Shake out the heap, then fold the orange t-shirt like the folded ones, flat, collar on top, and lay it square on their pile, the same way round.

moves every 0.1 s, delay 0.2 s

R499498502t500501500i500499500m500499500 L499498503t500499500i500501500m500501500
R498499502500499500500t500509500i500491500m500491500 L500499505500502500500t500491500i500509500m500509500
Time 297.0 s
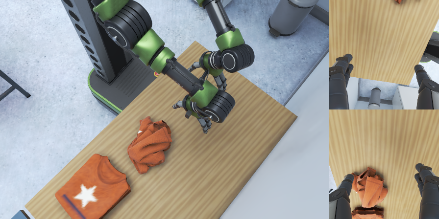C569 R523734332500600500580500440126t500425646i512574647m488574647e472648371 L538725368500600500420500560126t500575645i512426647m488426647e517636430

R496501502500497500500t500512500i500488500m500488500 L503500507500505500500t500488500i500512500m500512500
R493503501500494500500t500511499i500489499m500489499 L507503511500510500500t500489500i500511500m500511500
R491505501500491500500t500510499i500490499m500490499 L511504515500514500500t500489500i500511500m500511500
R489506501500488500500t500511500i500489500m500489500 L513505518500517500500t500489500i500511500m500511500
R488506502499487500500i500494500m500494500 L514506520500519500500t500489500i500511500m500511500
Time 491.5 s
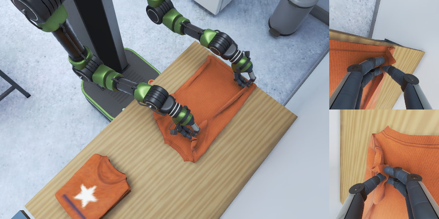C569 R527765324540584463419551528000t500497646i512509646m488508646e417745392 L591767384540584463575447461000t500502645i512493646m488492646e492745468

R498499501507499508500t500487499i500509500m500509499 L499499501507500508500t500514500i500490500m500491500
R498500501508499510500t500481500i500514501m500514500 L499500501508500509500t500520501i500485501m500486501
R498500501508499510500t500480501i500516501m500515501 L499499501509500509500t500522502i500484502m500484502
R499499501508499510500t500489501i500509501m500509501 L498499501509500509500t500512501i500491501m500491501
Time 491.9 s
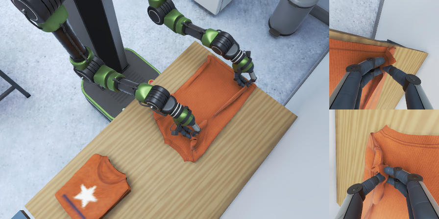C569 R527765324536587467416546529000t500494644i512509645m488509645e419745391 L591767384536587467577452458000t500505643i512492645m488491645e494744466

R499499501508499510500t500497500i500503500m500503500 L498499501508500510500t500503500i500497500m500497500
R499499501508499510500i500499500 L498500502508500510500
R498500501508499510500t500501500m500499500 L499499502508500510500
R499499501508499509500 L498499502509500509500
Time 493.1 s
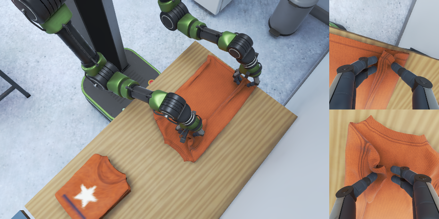C569 R524767326505600495406507534028t500477645i512522646m488522646e436739379 L589769386506600495586493450029t500523645i512478646m488478647e509737453

R483499515 L483499515
R484499515500499500500 L483499515
R484497514 L485497514
R485494514500498500500 L485495514
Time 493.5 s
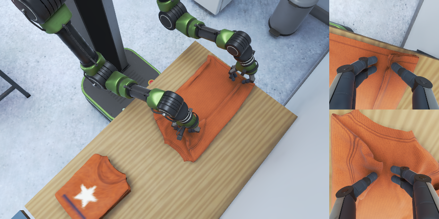C569 R519767331501600500405501532028t500477645i512522646m488522646e433740381 L583769391500600499586499449029t500523645i512478646m488478647e506738456

R486490513 L487491513
R487486511 L488487512
R489484510500499501500 L490484510
R491482508 L492483509
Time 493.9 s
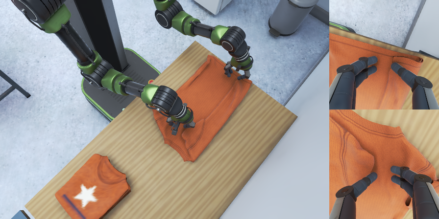C569 R514766336501600500405501531028t500477645i512522646m488522646e429742384 L578768396500600499586499449029t500523645i512478646m488478647e502741460

R492480507500498500500 L493482507
R493480506 L494482506
R495483505 L495483505
R496486503 L497486504
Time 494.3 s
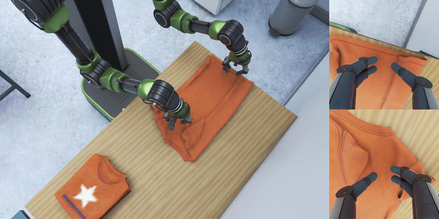C569 R511760339500600499405500530028t500477645i512522646m488522646e428742385 L576762399500600499586499449029t500523645i512478646m488478647e501741461

R498491502
hold
hold
hold
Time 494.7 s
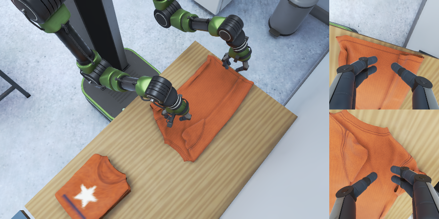C569 R510755340501600499404501529028t500477645i512522646m488522646e428742385 L575758400500600499586499449029t500523645i512478646m488478647e502741460

hold
R498500500 L498499500 B500501500
R497500498 L497499498 B500503500
R496499497 L496499497 B500504500
R495499496 L495499496 B500506500
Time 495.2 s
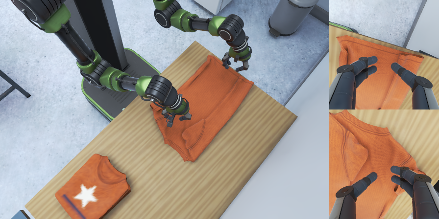C569 R510755340500600500404501529028t500477645i512522646m488522646e429742385 L575757400500600499586500449029t500523645i512478646m488478647e502741460

R493499494 L493499494 B500508500
R491500492 L492499492 B500510500
R490499491 L491500491 B500511500
R489499490 L490500489 B500512500
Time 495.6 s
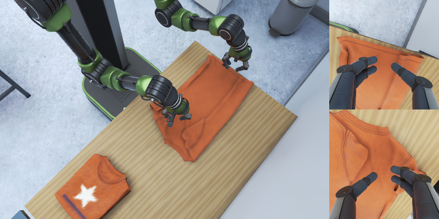C569 R510755340501600500404501529028t500477645i512522646m488522646e430742386 L575757400500600499586500449029t500523645i512478646m488478647e503741462

R489499488 L488500488 B500513500
R487499487 L487499487 B500514500
R487499486 L486499487 B500515500
R486499486 L486499486 B500515500
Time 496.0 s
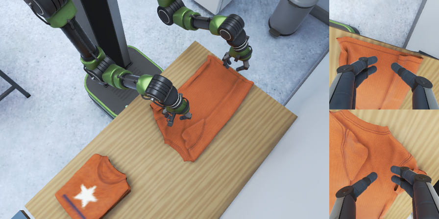C569 R510755341501600500404501529028t500477645i512522646m488522646e432742389 L575757401500600499586500449029t500523645i512478646m488478647e506741465

R486499485 L486499485 B500516500
R485500485 L485500485 B500517500
R485500485 L485500485 B500517500
R485499485 L485500485 B500516500
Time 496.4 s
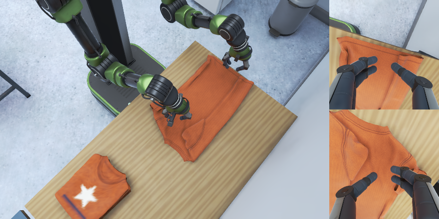C569 R510755341500600500404501529028t500477645i512522646m488522646e435742393 L575757401500600499586500449029t500523645i512478646m488478647e509741468

R485499485 L485499485 B500516500
R486499485 L486499485 B500515500
R487499486 L486499486 B500514500
R487499487 L487499487 B500514500
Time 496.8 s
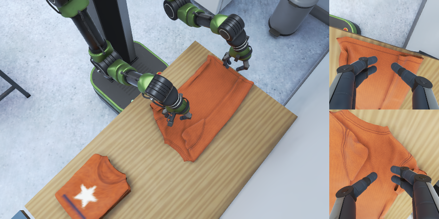C569 R510755341500600500404501529028t500477645i512522646m488522646e438742397 L575758401500600499586500449029t500523645i512478646m488478647e513741471

R488500488 L488499488 B500513500
R489499490 L490499490 B500511500
R490499491 L490499491 B500510500
R491499491 L491499492 B500509500
